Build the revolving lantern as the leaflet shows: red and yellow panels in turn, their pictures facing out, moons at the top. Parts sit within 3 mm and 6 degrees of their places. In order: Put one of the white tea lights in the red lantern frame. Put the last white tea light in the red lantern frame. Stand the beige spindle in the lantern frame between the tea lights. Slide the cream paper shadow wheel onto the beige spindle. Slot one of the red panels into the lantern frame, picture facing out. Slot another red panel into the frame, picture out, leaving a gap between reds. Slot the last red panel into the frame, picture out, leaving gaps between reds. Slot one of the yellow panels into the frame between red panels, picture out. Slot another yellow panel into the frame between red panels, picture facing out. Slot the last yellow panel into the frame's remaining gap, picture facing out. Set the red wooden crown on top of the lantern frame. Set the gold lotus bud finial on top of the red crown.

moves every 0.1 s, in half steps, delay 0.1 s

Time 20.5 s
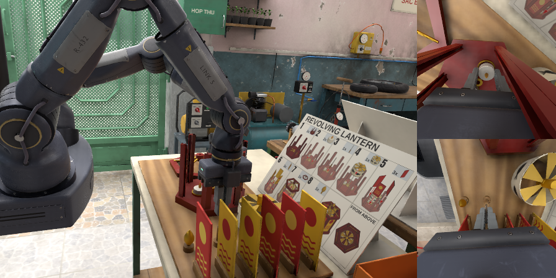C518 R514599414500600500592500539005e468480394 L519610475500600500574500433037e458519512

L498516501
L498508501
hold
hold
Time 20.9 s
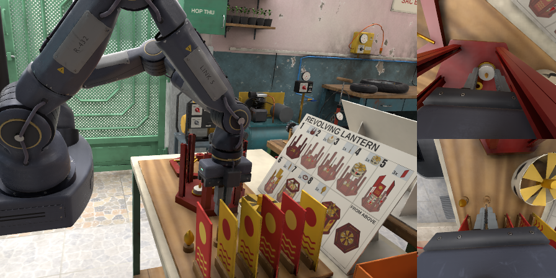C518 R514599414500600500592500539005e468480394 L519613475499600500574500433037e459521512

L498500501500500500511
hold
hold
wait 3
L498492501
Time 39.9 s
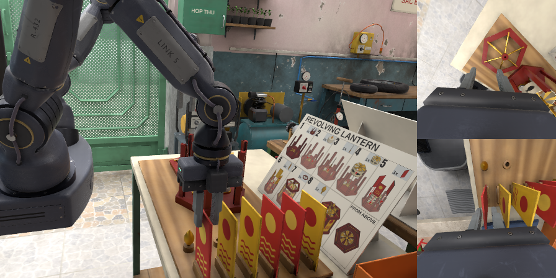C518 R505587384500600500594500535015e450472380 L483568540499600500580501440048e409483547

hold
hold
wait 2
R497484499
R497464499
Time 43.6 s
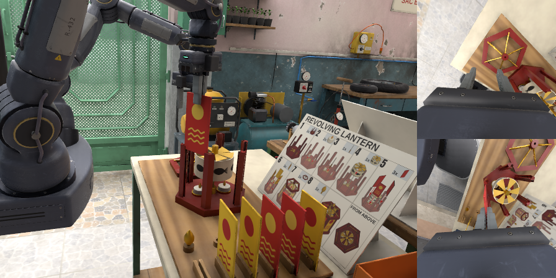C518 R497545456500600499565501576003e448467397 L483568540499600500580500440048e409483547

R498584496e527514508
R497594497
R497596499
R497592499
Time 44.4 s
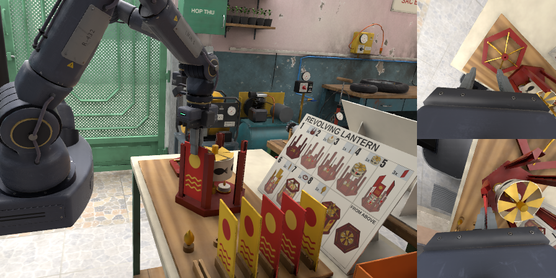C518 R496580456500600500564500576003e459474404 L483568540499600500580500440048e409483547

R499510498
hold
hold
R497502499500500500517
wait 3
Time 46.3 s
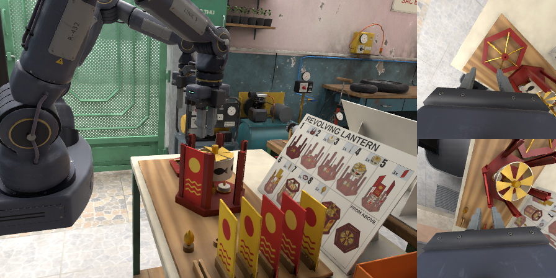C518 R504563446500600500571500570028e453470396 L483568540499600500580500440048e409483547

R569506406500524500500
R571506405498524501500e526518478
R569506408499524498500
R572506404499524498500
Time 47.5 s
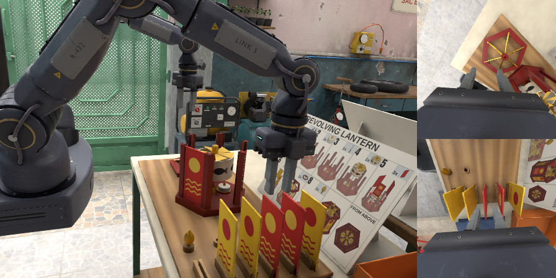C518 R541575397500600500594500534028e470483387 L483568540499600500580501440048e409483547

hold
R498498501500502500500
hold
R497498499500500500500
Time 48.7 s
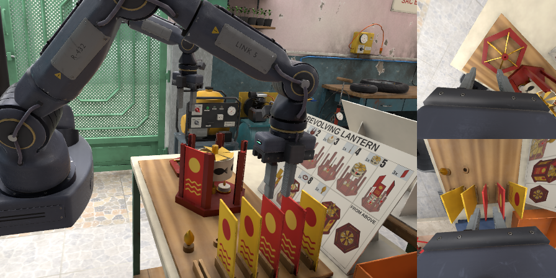C518 R540576397500600500594500534028e470484387 L483568540499600500580501440048e409483547

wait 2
R497508499
R497518499
R499534498
R499544498
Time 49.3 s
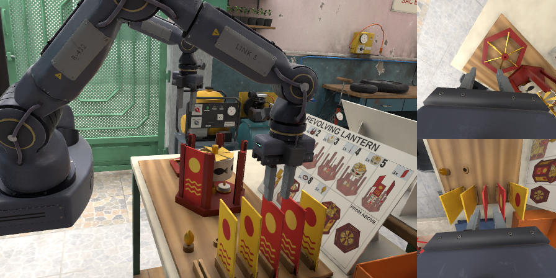C518 R540578397500600500594500534028e471484387 L483568540499600500580501440048e409483547

R497540499
R497524499
R497512499
hold
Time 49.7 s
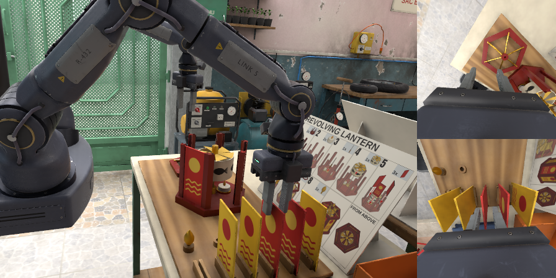C518 R541586397500600500594500534028e474487388 L483568540499600500580501440048e409483547

hold
R500496500500500500472
hold
R498498501
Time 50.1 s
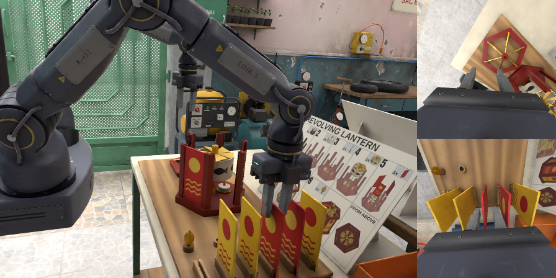C518 R540587397500600500594500534028e474487388 L483568540499600500580501440048e409483547

hold
hold
hold
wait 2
R497484499
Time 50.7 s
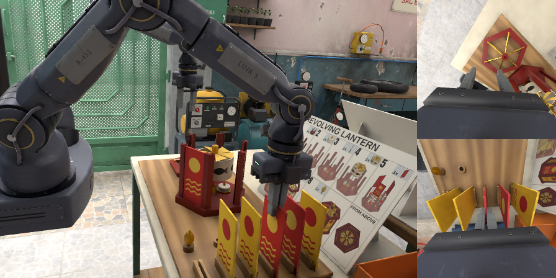C518 R541587397500600500594500534003e474487388 L483568540499600500580501440048e409483547

R497464499
R498434501
R498406501500498500500
R497386508500490500500
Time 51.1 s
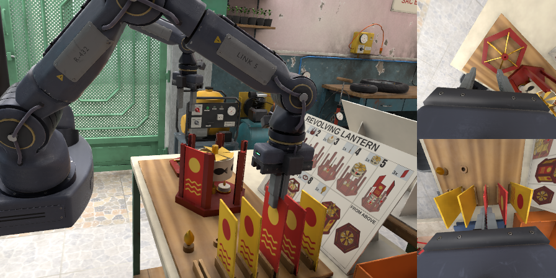C518 R541579397500600500594500534003e471485387 L483568540499600500580501440048e409483547

R495380519500478500500
R493386540500460500500e479482502
R490396559500440500500
R488424568500428500500
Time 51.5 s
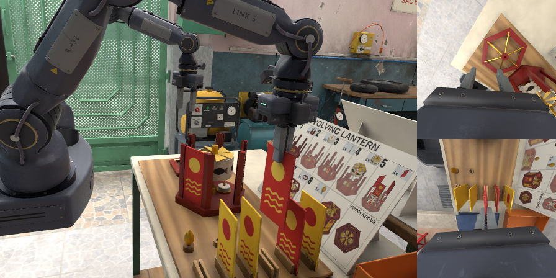C518 R540555402500600500587500549003e464479388 L483568540499600500580501440048e409483547

R487446573500422500500
R487458577500420500500
R488462575500420500500
R487462577500420500500
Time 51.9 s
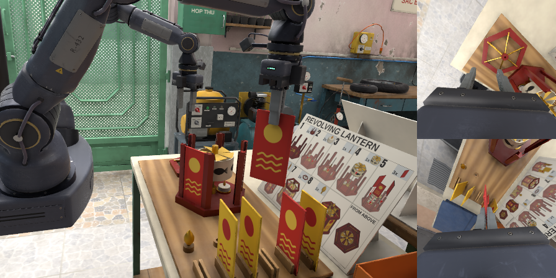C518 R538542417500600500548500588003e464478391 L483568540499600500580501440048e409483547

R487462577500418500500
R486464573500420500500
R487464573500422500500
R487462577500420500500
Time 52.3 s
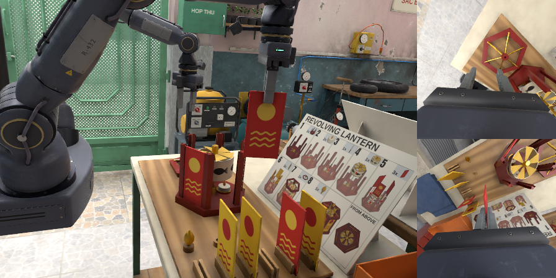C518 R536534433500600500490500600003e466479396 L483568540499600500580501440048e409483547

R488462575500420500500
R486462575500418500500
R487464573500420500500
R487472573500422500500
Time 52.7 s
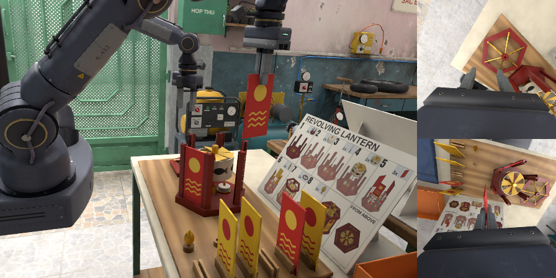C518 R534526449500600500436500577003e470482405 L483568540499600500580501440048e409483547

R488484568500426500500
R488514559502436499500
R489544546502450499500
R494564526500470500500
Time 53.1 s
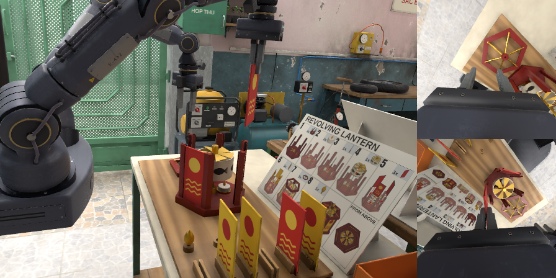C518 R531524464500600500405500532003e473486416 L483568540499600500580500440048e409483547

R497570512500484500500e515512485
R497554503
R497534499
hold
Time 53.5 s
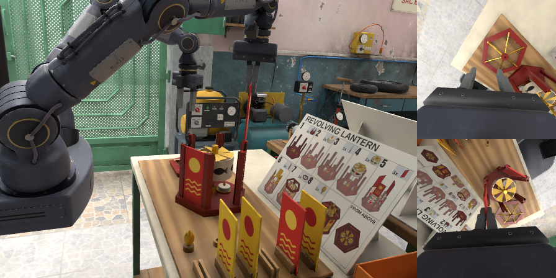C518 R531537468500600500402500517003e475488414 L483568540499600500580500440048e409483547

hold
R499498498
hold
hold
hold
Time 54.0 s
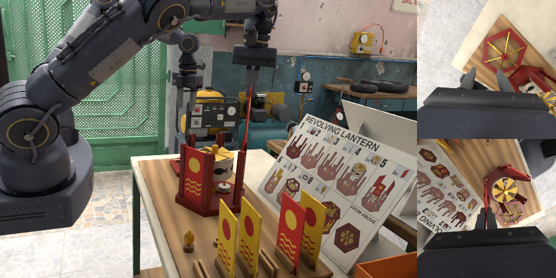C518 R531539468500600500402500518003e475488413 L483568540499600500580500440048e409483547

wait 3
R497500497
hold
R498498496
hold
hold
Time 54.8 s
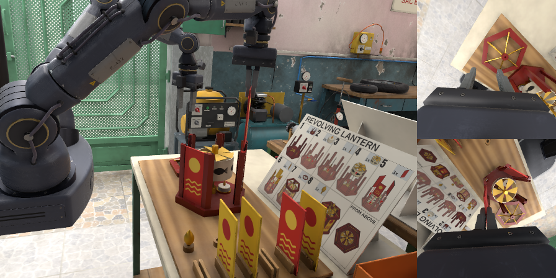C518 R531539468500600500402500518003e475488413 L483568540499600500580500440048e409483547

R499506498502500499500
R499512498504500498500
R498520496
R497528497
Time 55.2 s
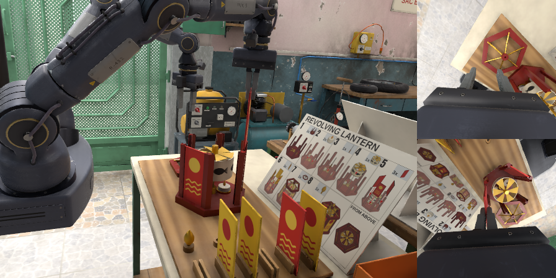C518 R531541468501600501402500518003e475488412 L483568540499600500580500440048e409483547

R497546499
R497564499
R499584498
R499594498
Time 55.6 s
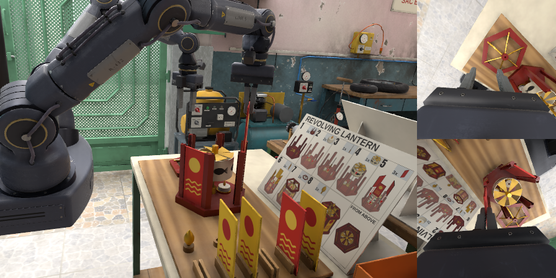C518 R531550468501600501402500518003e476489410 L483568540499600500580500440048e409483547

R497596499
R497596499
R497582499
R497566499
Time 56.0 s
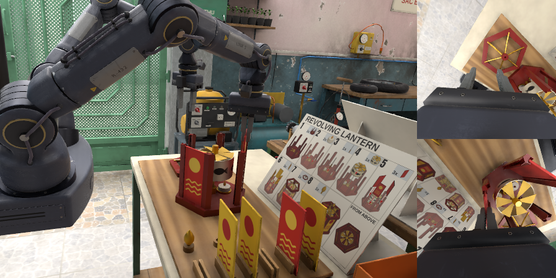C518 R531573468501600501402500518003e480493410 L483568540499600500580500440048e409483547

R497544499
R499526498
R499510498
hold
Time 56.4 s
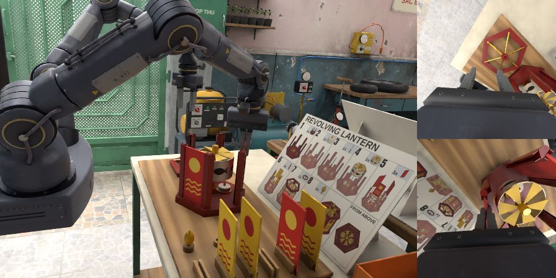C518 R531581468500600501402500518003e483496411 L483568540499600500580500440048e409483547

hold
R497500499500500500517
hold
hold
R499500498
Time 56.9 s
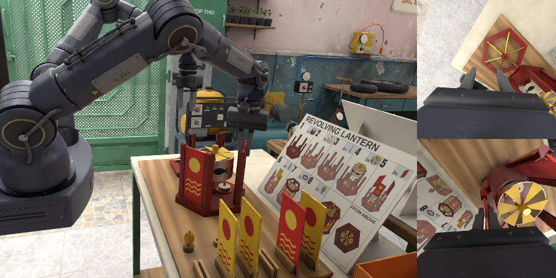C518 R531582468500600501402500518011e483497411 L483568540499600500580500440048e409483547

hold
hold
R497490499
R497476499
R498450496502498499500
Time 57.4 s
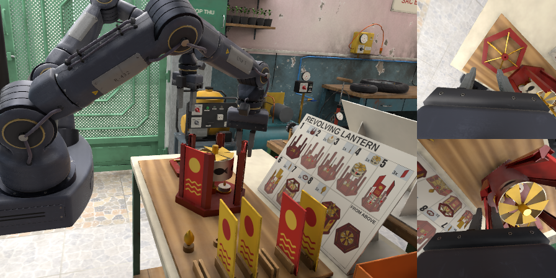C518 R531581468500600501402500518020e483496411 L483568540499600500580500440048e409483547

R500422496
R504416479500496500508
R513432453498490501500
R524460423498484501500e497494451
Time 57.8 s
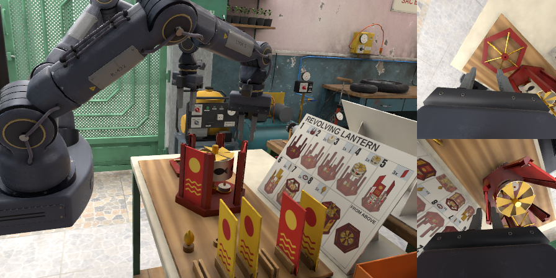C518 R531570467501600502401500517020e479492409 L483568540499600500580500440048e409483547

R532486397500478500500
R538502380500474500500
R538506375500472500500
R537508376498472501500
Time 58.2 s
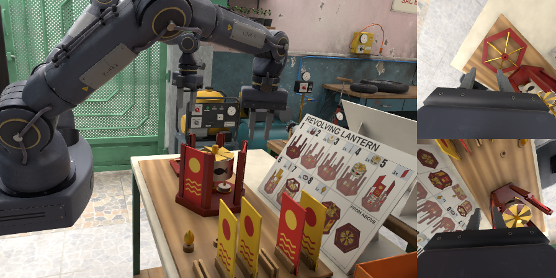C518 R538563447500600502400500501028e478490396 L483568540499600500580500440048e409483547

R537508378497474499500
R539508377497474499500
R539506381500472500500
R534520395500476500500
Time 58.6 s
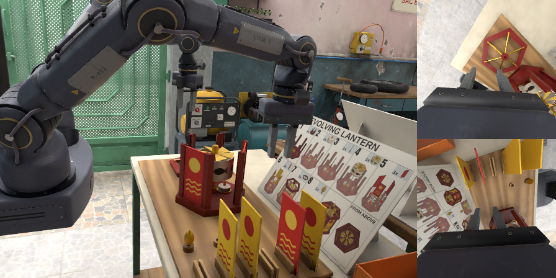C518 R545565424500600501401500483028e477492385 L483568540499600500580500440048e409483547

R525540416499482498500
R515548448497488499500
R506544474
R501528493500498500500
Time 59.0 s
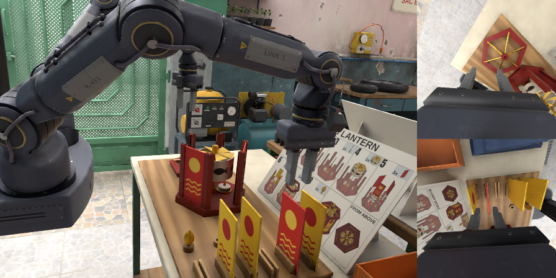C518 R552572402500600500406500467028e479497378 L483568540499600500580501440048e409483547

R497510499
hold
R496498502
hold
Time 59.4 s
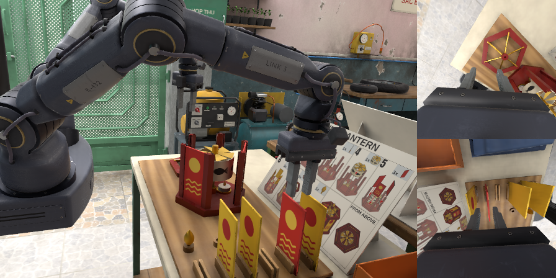C518 R552576401500600501406500466028e480499377 L483568540499600500580501440048e409483547

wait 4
R498498501
hold
hold
R496508502
R497518503
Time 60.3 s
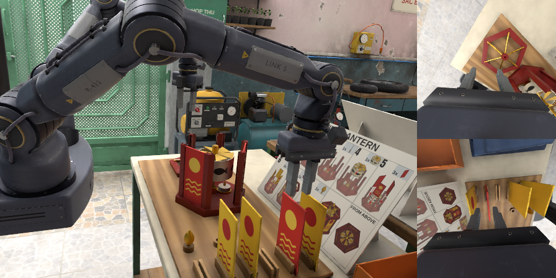C518 R552576401500600500406500466028e480499377 L483568540499600500580501440048e409483547

R496534502
R498542501
R497538499e510520493
R497524499
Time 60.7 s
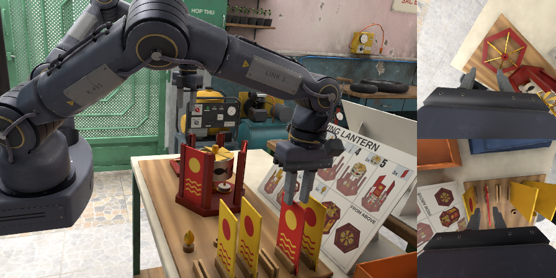C518 R552583402500600500406500466028e481501377 L483568540499600500580501440048e409483547

R497512499
hold
hold
R498498501500498500472
